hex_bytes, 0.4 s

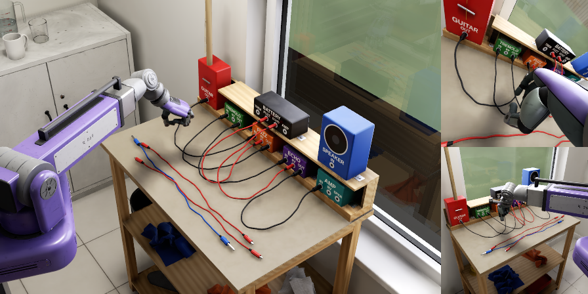R -146 1093 1553, -6 100 5, 97 5 23, 4, tips 17 31 104, 18 65 105, 6 36 87, -8 31 78, -18 32 70. Base. Camera 2053, 0 61 80, 100 0 0

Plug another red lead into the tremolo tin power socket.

8EB5E8A1181380D46EF50800800800800800800800800800800800800800800800800800800
